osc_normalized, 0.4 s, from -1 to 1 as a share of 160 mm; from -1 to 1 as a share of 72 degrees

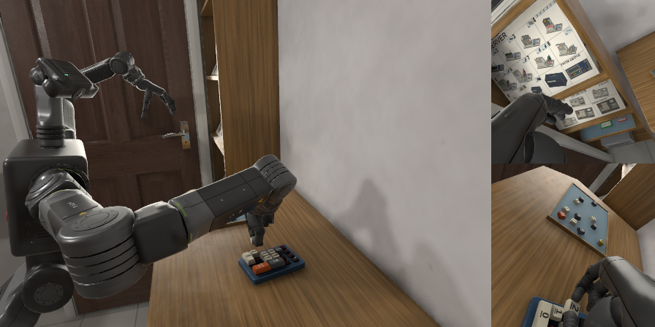R 435 -402 61, 0 1 -100, 30 96 1, 5, tips 18 32 107, 18 60 109, 7 45 63, -10 43 56, -22 42 51. L 406 273 310, 0 0 -100, -100 0 0, 96, tips 15 12 123, 21 -106 124, 4 -106 125, -13 -107 122, -28 -104 102. Base. Camera 118 -959 451, 46 84 -29, 87 -49 -5

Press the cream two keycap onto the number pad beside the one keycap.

[-0.028, -0.077, -0.127, 0.001, 0.001, 0.131, 1.00, 0.000, 0.000, 0.000, 0.000, 0.000, 0.000, 0.000, 0.000, 0.000, 0.000, 0.000, 0.000, 0.000, 0.000, 0.000, 0.002, -0.001, 0.000, 0.000, 0.000, 0.000, -1.00, 0.000, 0.000, 0.000, 0.000, 0.000, 0.000, 0.000, 0.000, 0.000, 0.000, 0.000, 0.000, 0.000, 0.000, 0.000, 0.000, 0.000, 0.000]
